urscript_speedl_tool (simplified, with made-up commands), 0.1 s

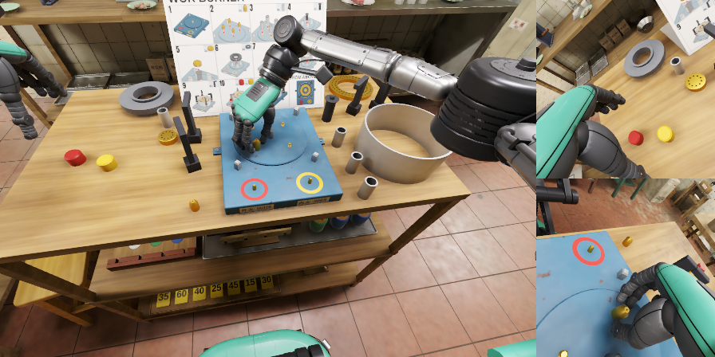R -18 366 399, 0 100 -1, -76 -1 -65, 24, tips 15 27 125, 24 66 125, 6 67 125, -10 40 66, -21 39 60. L -374 242 337, 0 100 0, 18 0 -98, 96, tips 15 12 123, 21 -106 124, 4 -106 125, -13 -107 122, -28 -104 102. Base. Head -10 42. Camera 421, 2 78 63, 100 -3 0

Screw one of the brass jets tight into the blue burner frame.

right: speedl(in_tool([0.003, -0.003, 0.001, -0.01, -0.05, -2.03]), a=5)
right: rq_move(189)
right: set_thumb([0.000, 0.000, 0.000])
right: set_index([0.000, 0.000, 0.000])
right: set_middle([0.000, 0.000, 0.000])
right: set_ring([0.000, 0.000, 0.000])
right: set_little([0.000, 0.000, 0.000])
left: speedl(in_tool([0.000, 0.000, 0.000, 0.00, 0.00, 0.00]), a=5)
left: rq_move(0)
left: set_thumb([0.000, 0.000, 0.000])
left: set_index([0.000, 0.000, 0.000])
left: set_middle([0.000, 0.000, 0.000])
left: set_ring([0.000, 0.000, 0.000])
left: set_little([0.000, 0.000, 0.000])
set_base([0.000, 0.000, 0.00])
set_head([0.00, 0.00])
